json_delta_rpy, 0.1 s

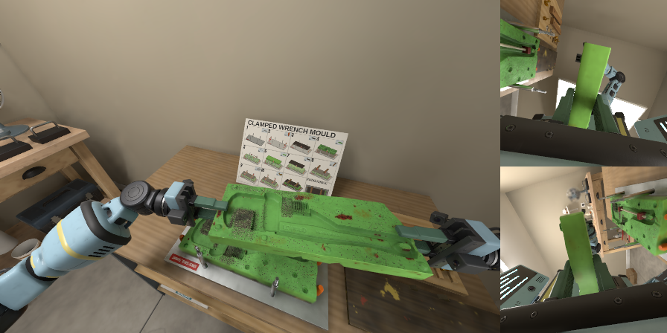R 324 -304 250, 18 98 0, -1 0 -100, 31. L 388 63 248, -17 -99 -2, 0 -2 100, 31. Base. Head 0 40. Camera 156 0 580, 77 0 -64, 0 -100 0

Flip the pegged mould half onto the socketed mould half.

{"right": {"grip": 0.00}, "left": {"grip": 0.00}, "base": {"forward": 3.5, "left": 16.8, "turn_left": -0.8}}
